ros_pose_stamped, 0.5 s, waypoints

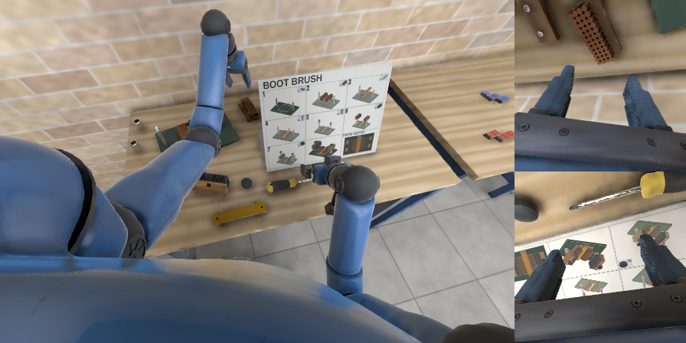R 469 -70 93, 60 22 -77, -35 94 0, 94. L 720 277 145, 30 -12 -95, -5 99 -14, 62. Base. Head 17 59. Camera 95 19 635, 49 15 -86, 29 -96 0
right_pose: {position: {x: 0.4693, y: -0.0697, z: 0.0932}, orientation: {x: -0.167, y: 0.925, z: 0.059, w: 0.335}}
right_gripper: {position: 0.0940}
left_pose: {position: {x: 0.7198, y: 0.2772, z: 0.1449}, orientation: {x: -0.037, y: 0.986, z: -0.066, w: 0.147}}
left_gripper: {position: 0.0624}
base: {forward: 0.0000, left: 0.0000, turn_left: 0.000}
head: {pan: 0.292, tilt: 1.036}

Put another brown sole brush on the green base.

right_pose: {position: {x: 0.4692, y: -0.0697, z: 0.0932}, orientation: {x: -0.168, y: 0.925, z: 0.059, w: 0.335}}
left_pose: {position: {x: 0.7308, y: 0.2460, z: 0.1020}, orientation: {x: -0.321, y: 0.947, z: -0.011, w: 0.012}}
base: {forward: 0.0000, left: 0.0001, turn_left: 0.000}
